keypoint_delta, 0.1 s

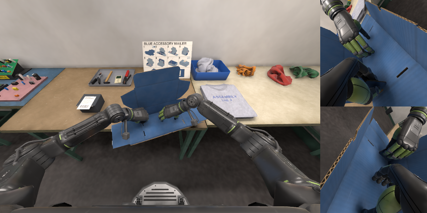R 54 565 405, -6 96 28, -99 -2 -14, 70, tips 15 4 124, 20 89 125, 4 89 125, -12 90 122, -27 91 108. L -108 552 377, -11 94 33, -94 1 -34, 0, tips 17 -40 123, 21 -52 125, 5 -51 125, -12 -50 121, -28 -49 108. Base. Head 0 48. Camera 583, 0 74 67, 100 0 0

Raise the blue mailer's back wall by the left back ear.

R498506500509498500500501499t500500501i502501500m500499500r500500500l500500500 L500523505500505481500506483t501479491i499510496m499507497r500503499l500500500 B500500500
